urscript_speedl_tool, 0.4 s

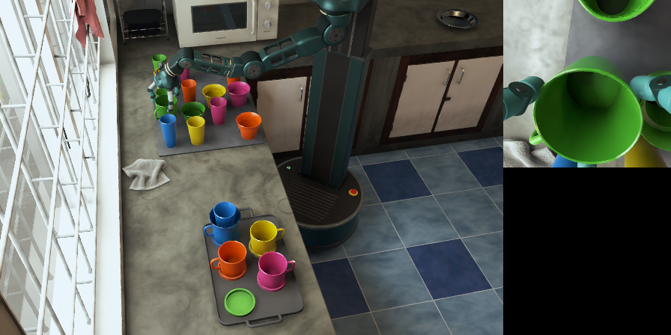R -338 1232 1669, -14 99 2, 98 14 -12, 83, tips 0 -49 152, 43 25 152, -43 25 152. Base. Camera 1375, 1 69 72, 100 -1 0

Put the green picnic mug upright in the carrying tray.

speedl(in_tool([0.169, -0.015, -0.210, 0.00, 0.07, 0.66]), a=5)
rq_move(138)
set_thumb([0.000, 0.000, 0.000])
set_index([0.000, 0.000, 0.000])
set_middle([0.000, 0.000, 0.000])
set_base([0.000, 0.000, 0.000])
